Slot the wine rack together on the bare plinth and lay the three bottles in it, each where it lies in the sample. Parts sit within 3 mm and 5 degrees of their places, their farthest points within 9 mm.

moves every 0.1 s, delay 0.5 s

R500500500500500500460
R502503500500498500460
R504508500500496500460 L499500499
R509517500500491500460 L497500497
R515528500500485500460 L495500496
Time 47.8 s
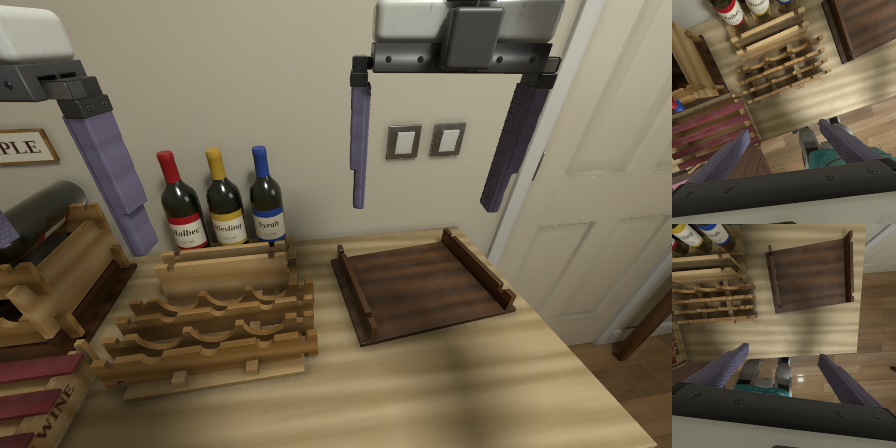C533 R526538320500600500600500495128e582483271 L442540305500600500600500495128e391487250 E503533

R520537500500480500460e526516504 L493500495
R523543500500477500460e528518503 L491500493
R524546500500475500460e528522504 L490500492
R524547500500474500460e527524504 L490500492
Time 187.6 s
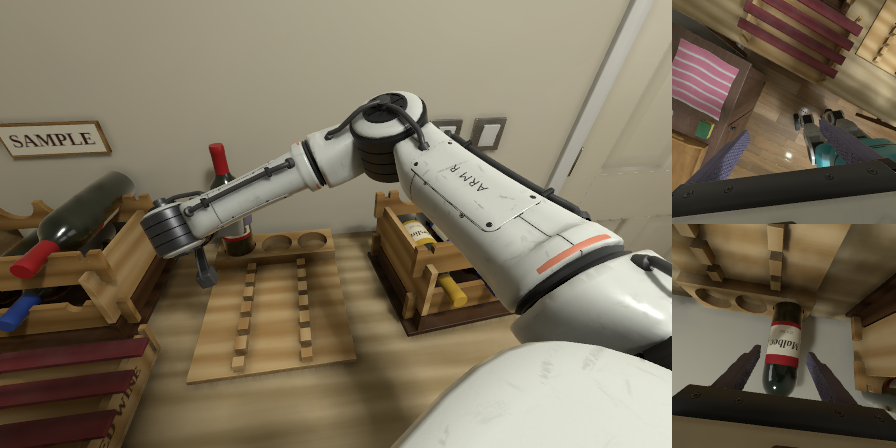C534 R441587386487550586401500486085e519526338 L405541225500600500573500568128e410493152 E457534

R498511520
R497513522
R497512520
R497510517
R498507512
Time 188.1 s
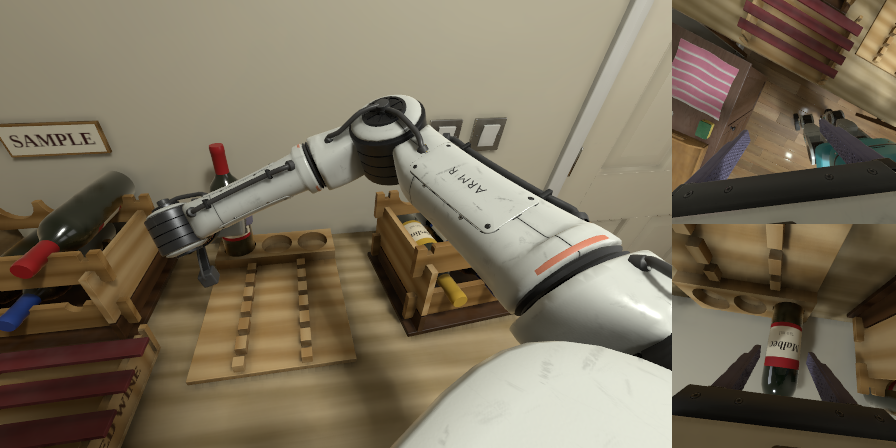C534 R441589389487550586401500486085e519528338 L405541225500600500573500568128e410493152 E457534

R499504507
R500502503
hold
hold
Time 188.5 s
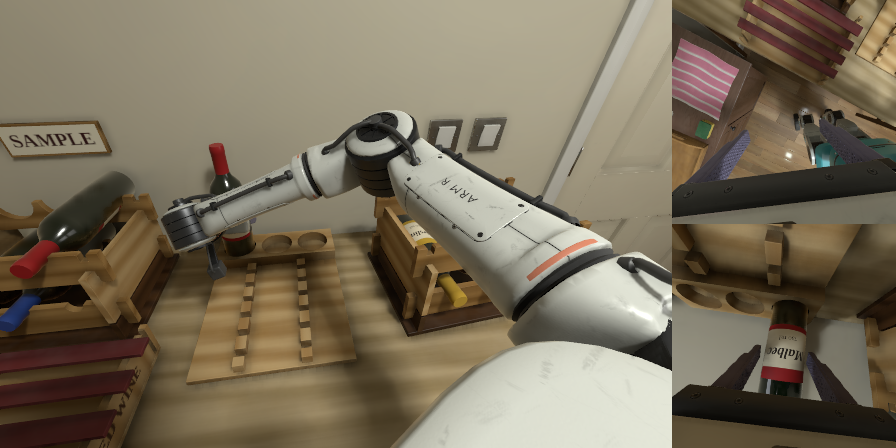C534 R440594397488550586401500486085e518532338 L405541225500600500573500568128e410493152 E457534

R500499500500500500460
R500499500500500500460
R500500500500500500460
hold
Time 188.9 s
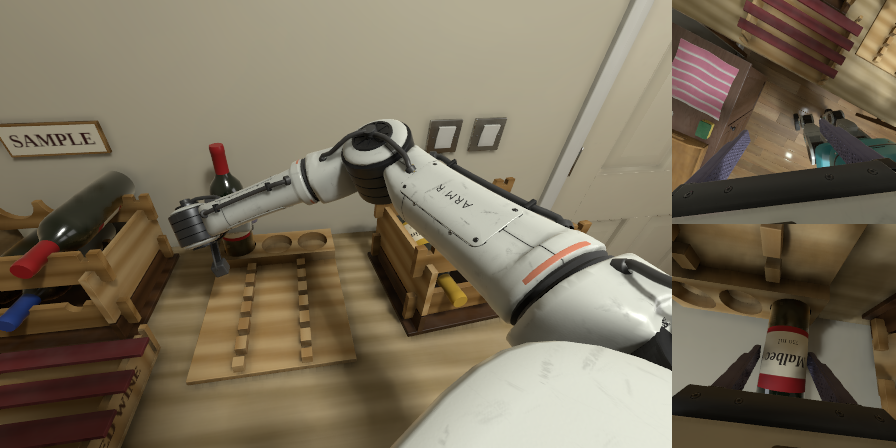C534 R439597401487550586401500486085e517534338 L405540225500600500573500568128e410493152 E457534

R501500501500500500490
R501500501500500500490
R501500501500500500490
hold
hold
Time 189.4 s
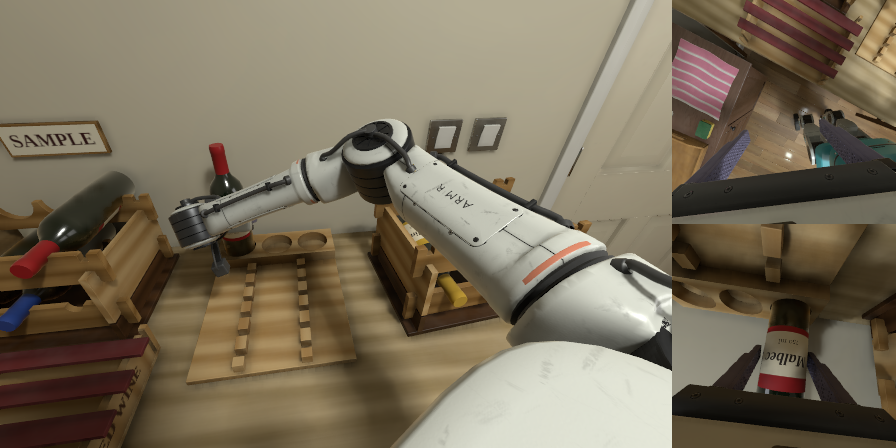C534 R439596401487550586401500485074e517534338 L405541225500600500573500568128e410493152 E457534

R500497501
R500493501
R500485501
R499477501e501487499
R498471500e500483498
R499471497e502485499
R500478497
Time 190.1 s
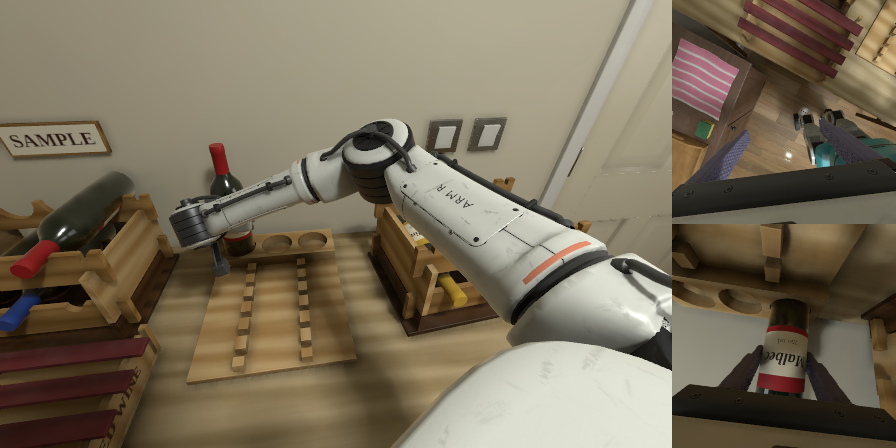C534 R439596401487550586401500485075e517534338 L406541225500600500573500568128e410493152 E457534

R500485499
hold
R500493499
hold
